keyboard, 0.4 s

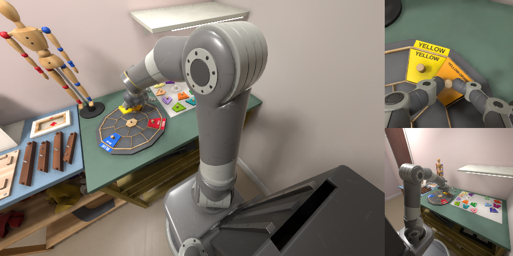R -325 497 559, -40 81 43, 73 0 69, 11, tips 0 -19 176, 30 110 168, 0 15 179, -30 111 168. Base. Camera 557, 0 79 61, 100 0 0

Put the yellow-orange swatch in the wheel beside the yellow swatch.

> d1 f9 w1 j1 x11
